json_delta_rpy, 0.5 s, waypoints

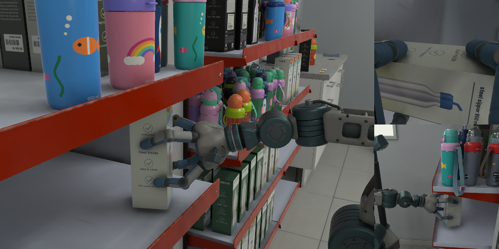R 441 394 123, 41 87 -29, 73 -12 68, 108, tips 0 -62 157, 62 0 158, 0 65 158, -65 0 158. Camera -339 581 442, 91 -30 -29, -31 -95 1

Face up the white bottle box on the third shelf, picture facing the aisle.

{"arm": {"position": {"x": -9.4, "y": -22.1, "z": -2.0}, "rotation": {"roll": -0.3, "pitch": 0.0, "yaw": -16.4}, "grip": 0.58, "thumb": {"thumb_x": 0.0, "thumb_y": 10.9, "thumb_z": -0.6}, "index": {"index_x": -16.9, "index_y": 0.0, "index_z": -1.3}, "middle": {"middle_x": 0.0, "middle_y": -18.1, "middle_z": -1.0}, "ring": {"ring_x": 18.3, "ring_y": 0.0, "ring_z": -0.9}}}
